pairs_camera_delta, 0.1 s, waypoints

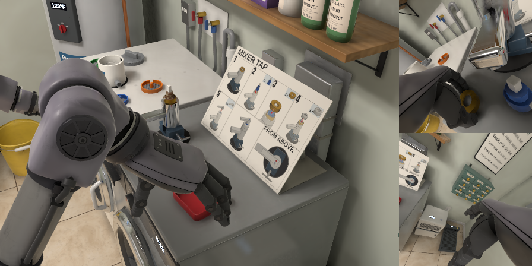R -29 102 573, 1 81 59, 99 -9 12, 96, tips 15 -12 123, 26 105 124, 5 106 125, -16 106 122, -40 102 103. L -251 2 1375, 1 80 59, -36 56 -75, 55, tips 15 -10 124, 24 -81 125, 5 -79 125, -11 -41 62, -27 -38 55. Base. Camera 822, -1 -81 -59

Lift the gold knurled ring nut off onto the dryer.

R: position x=+0 y=+1 z=+0 | L: position x=-1 y=+1 z=+0 rotation rx=+0.0 ry=-0.3 rz=-0.2 grip=-14 thumb thumb_x=+1 thumb_y=-13 thumb_z=-1 index index_x=+0 index_y=+5 index_z=+0 middle middle_x=+0 middle_y=+4 middle_z=+0 ring ring_x=+0 ring_y=+1 ring_z=+2 little little_x=+0 little_y=+0 little_z=+2 | base forward=+0 left=+0 turn_left=+0.0
